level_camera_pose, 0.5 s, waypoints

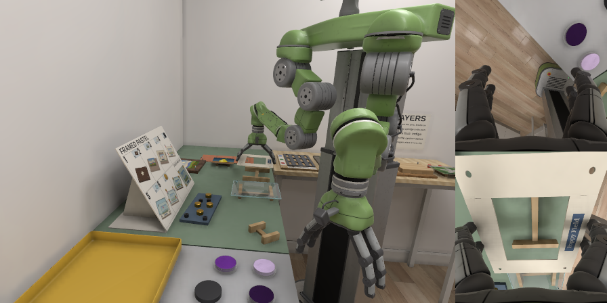R 156 399 1334, 0 100 0, 99 0 -14, 126, tips 18 -91 135, 18 92 135, -18 92 135, -18 -91 135. L 225 339 467, 0 100 0, -60 0 80, 126, tips 18 74 147, 18 -74 147, -18 -74 147, -18 74 147. Base. Camera 478, 1 26 97, 100 -4 0
R539600583500600500599500486126t500500500i500500500m500500500r500500500 L556585367500600500440500580126t500500500i500500500m500500500r500500500 B500500500

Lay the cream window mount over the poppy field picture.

R513596592500600500599500486126t500505503i500493504m500492504r500507504
